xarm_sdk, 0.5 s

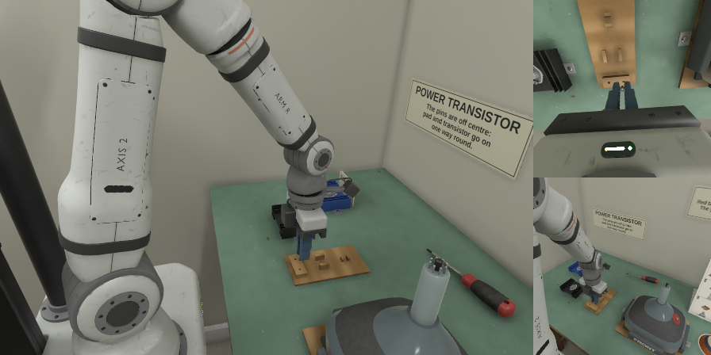R 390 120 823, -1 0 -100, -3 -100 0, 8. Camera 189 -386 1285, 21 86 -47, 97 -24 -1
arm.set_servo_cartesian([389.9, 119.7, 822.9, 179.8, 0.3, -1.9])
arm.set_gripper_position(61)

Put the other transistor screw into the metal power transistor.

arm.set_servo_cartesian([421.1, 217.4, 841.2, 179.7, 0.3, -1.9])
arm.set_gripper_position(42)
